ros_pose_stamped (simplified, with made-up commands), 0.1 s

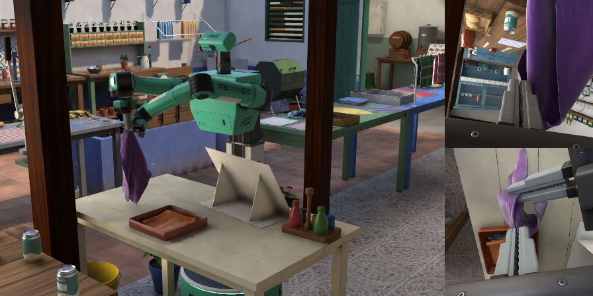R 675 -36 379, -1 6 -100, -100 -8 0, 2. L 669 -72 320, 87 26 -43, -28 96 1, 2. Base. Camera 2298 1907 887, -74 -63 -24, -65 76 -1
right_pose: {position: {x: 0.6746, y: -0.0357, z: 0.3793}, orientation: {x: -0.735, y: 0.678, z: 0.024, w: 0.021}}
right_gripper: {position: 0.0021}
left_pose: {position: {x: 0.6694, y: -0.0720, z: 0.3203}, orientation: {x: -0.116, y: 0.837, z: 0.080, w: 0.529}}
left_gripper: {position: 0.0018}
base: {forward: 0.0000, left: 0.0000, turn_left: 0.000}

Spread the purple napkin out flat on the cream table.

right_pose: {position: {x: 0.6750, y: -0.0356, z: 0.3794}, orientation: {x: -0.734, y: 0.678, z: 0.024, w: 0.021}}
right_gripper: {position: 0.0000}
left_pose: {position: {x: 0.6694, y: -0.0721, z: 0.3202}, orientation: {x: -0.116, y: 0.837, z: 0.080, w: 0.530}}
left_gripper: {position: 0.0000}
